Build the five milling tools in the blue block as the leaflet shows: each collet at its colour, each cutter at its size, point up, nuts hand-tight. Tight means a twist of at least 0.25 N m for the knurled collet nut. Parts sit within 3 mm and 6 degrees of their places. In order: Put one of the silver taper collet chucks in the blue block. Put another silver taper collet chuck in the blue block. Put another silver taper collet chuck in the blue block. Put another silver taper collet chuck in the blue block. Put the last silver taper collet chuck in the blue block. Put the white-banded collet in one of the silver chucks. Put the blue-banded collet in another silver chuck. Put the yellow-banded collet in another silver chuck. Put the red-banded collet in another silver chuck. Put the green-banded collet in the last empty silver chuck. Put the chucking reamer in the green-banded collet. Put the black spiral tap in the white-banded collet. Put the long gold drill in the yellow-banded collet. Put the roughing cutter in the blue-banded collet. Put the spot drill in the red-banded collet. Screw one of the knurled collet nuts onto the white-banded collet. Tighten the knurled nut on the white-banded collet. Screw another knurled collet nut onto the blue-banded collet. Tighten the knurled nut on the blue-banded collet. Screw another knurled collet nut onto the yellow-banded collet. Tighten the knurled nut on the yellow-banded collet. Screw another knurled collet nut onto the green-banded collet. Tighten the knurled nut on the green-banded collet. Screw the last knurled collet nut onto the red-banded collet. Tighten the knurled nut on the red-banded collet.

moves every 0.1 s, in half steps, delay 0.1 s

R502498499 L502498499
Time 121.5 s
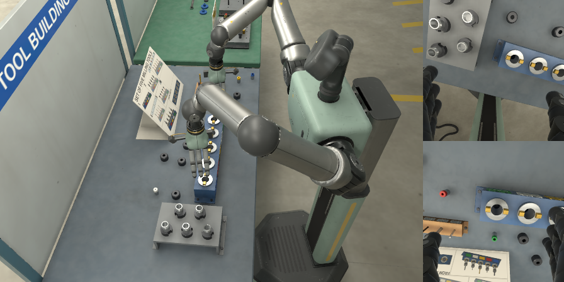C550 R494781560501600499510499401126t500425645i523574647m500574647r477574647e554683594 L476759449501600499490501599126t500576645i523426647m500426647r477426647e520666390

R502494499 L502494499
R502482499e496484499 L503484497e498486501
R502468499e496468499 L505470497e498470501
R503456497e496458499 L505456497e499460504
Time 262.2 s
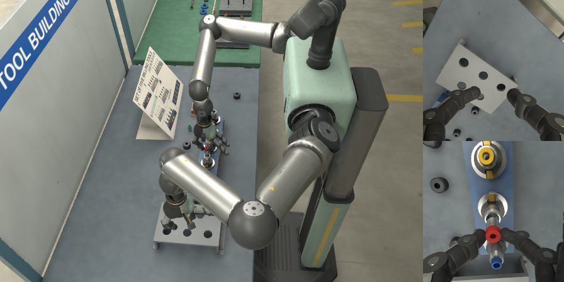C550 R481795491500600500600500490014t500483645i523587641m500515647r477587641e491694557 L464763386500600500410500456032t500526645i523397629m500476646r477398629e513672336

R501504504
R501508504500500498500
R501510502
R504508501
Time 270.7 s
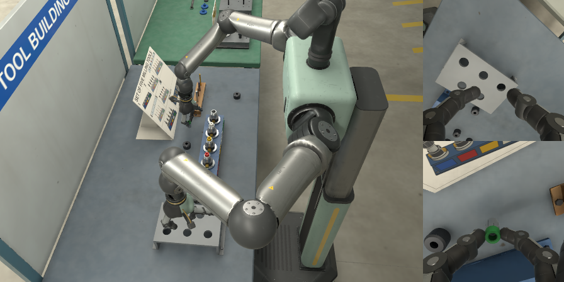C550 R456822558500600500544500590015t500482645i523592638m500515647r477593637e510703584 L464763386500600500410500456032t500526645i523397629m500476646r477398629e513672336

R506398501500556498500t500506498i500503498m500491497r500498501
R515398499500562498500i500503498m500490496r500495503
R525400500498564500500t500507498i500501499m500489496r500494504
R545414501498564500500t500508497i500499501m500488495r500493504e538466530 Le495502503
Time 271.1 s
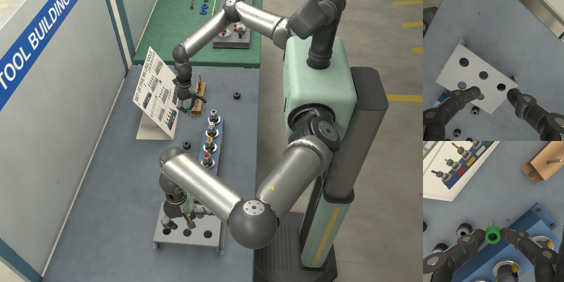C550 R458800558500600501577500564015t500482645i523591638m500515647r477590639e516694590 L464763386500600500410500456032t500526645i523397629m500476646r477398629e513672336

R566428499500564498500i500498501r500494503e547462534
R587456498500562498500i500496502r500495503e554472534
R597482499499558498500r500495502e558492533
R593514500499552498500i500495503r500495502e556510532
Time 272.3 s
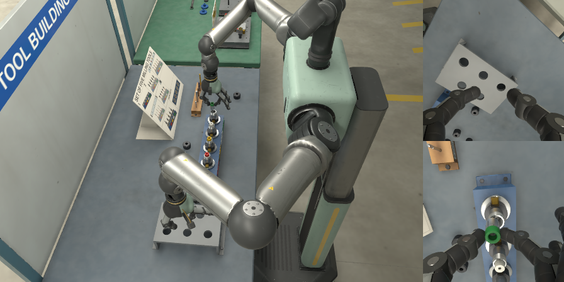C550 R487795558500600501600500490015t500482645i523579645m500514647r477578645e536692603 L464763386500600500410500456032t500526645i523397629m500476646r477398629e513673336

Ri500508496r500508496
Rr500506496
R500498498i500504498
hold
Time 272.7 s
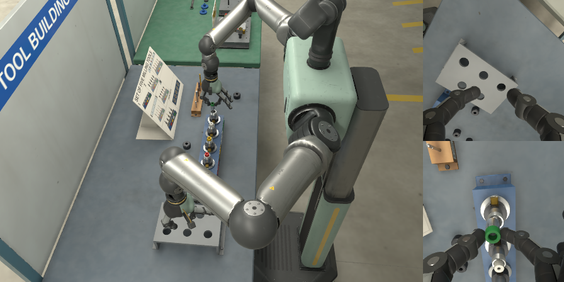C550 R487795558500600501600500490015t500482645i523587641m500515647r477587641e536692603 L464763386500600500410500456032t500526645i523397629m500476646r477398629e513673336

hold
hold
R505500497i500501499r500502499
R507502496
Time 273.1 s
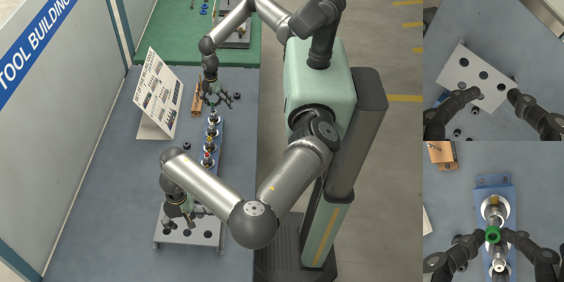C550 R487795558500600501600500490015t500482645i523589640m500515647r477589639e536692603 L464763386500600500410500456032t500526645i523397629m500476646r477398629e513673336

R510504494
R508504494
R505508497
R502508500
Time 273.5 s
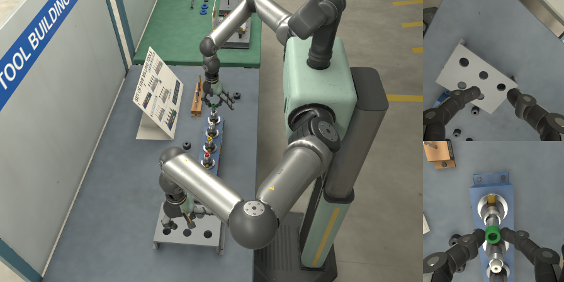C550 R488796557500600501600500490015t500482645i523590639m500515647r477590638e536692603 L464763386500600500410500456032t500526645i523397629m500476646r477398629e513673336

R502506500
R502506499
R502506499
R502504500
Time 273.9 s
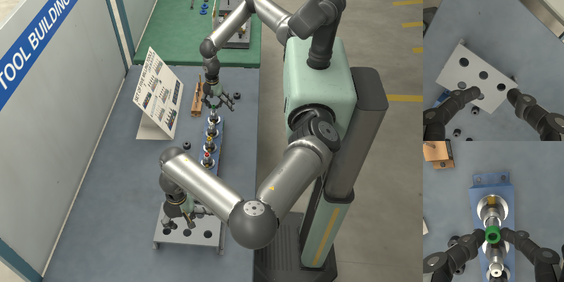C550 R488798557500600501600500490015t500482645i523590639m500515647r477590638e535693603 L464763386500600500410500456032t500526645i523397629m500476646r477398629e513673336

R502504500
R502506499
R502508499
R502510500
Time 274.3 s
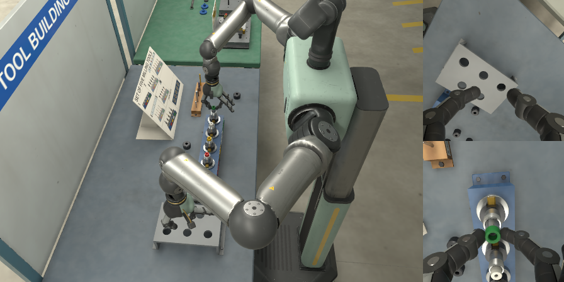C550 R488800557500600501600500490015t500482645i523590639m500515647r477590638e535694603 L464763386500600500410500456032t500526645i523397629m500476646r477398629e513673336

R502510500
R502510500
R502510500
R504510501
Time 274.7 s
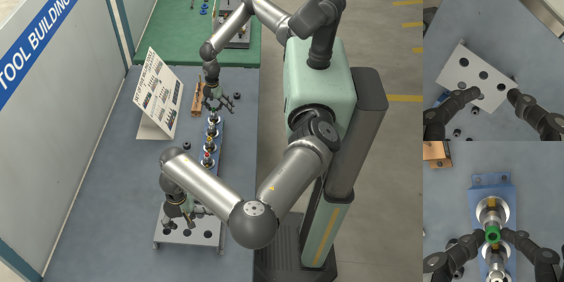C550 R488803557500600501600500490015t500482645i523590639m500515647r477590638e534695602 L464763386500600500410500456032t500526645i523397629m500476646r477398629e513673336

R504508501
R502504499
R502502499
hold
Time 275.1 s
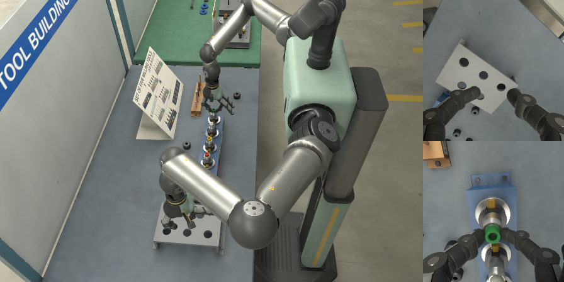C550 R488804557500600501600500490015t500482645i523590639m500515647r477590638e534696602 L464763386500600500410500456032t500526645i523397629m500476646r477398629e513673336

hold
Rt500503499m500496499
Rt500501500m500499500
Rt500499500m500501500
hold
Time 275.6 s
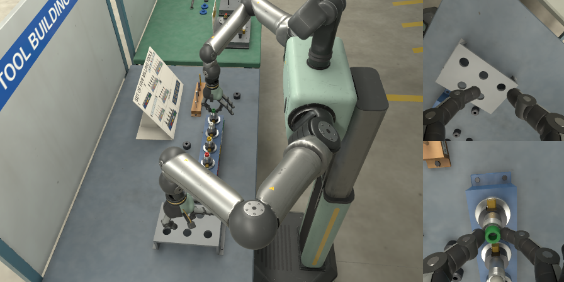C550 R488804557500600501600500490016t500481645i523590639m500515647r477590638e534696602 L464763386500600500410500456032t500526645i523397629m500476646r477398629e513673336

Rt500499500m500501500
Rt500499500m500501500
Rt500496500m500504500
Rt500492499i500505497m500508499r500504497
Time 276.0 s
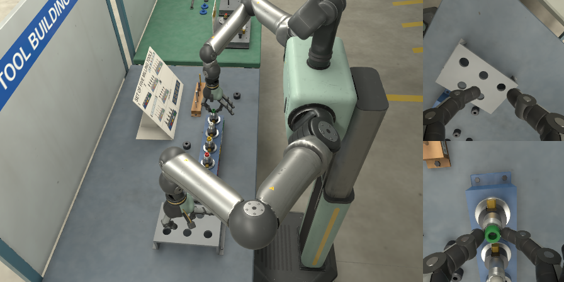C550 R488804557500600501600500490019t500480646i523590639m500517647r477590638e534696602 L464763386500600500410500456032t500526645i523397629m500476646r477398629e513673336

Ri500509494r500508494
R502498500t500496500i500510493r500509494
Rt500499500i500507494m500502500
Rt500501500i500504496r500505496
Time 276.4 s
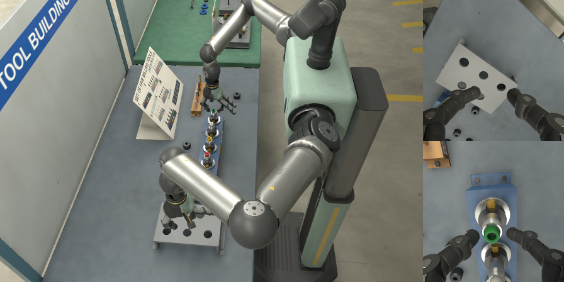C550 R488804557500600501600500490033t500473645i523600632m500524646r477600632e534696602 L464763386500600500410500456032t500526645i523397629m500476646r477398629e513673336

R502494500i500503497
R499474506i500502498
R493460521r500503497
R477474552e513482507
